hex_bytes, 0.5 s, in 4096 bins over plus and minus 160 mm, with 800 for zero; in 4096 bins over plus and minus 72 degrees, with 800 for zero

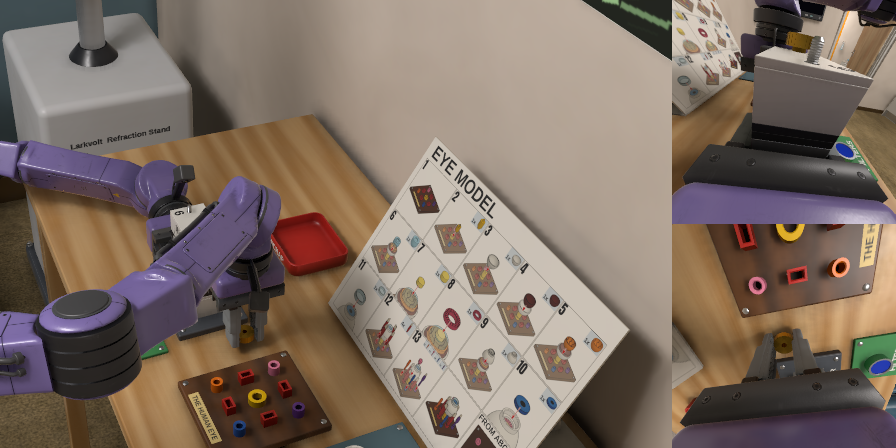R -68 970 1021, -1 100 0, -90 -1 -43, 26. L -132 931 1089, 43 7 -90, -90 0 -43, 54. Camera 998, 4 60 80, 100 -6 0

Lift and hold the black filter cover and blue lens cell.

8057F983A8097FC8049BC800800800800800800880
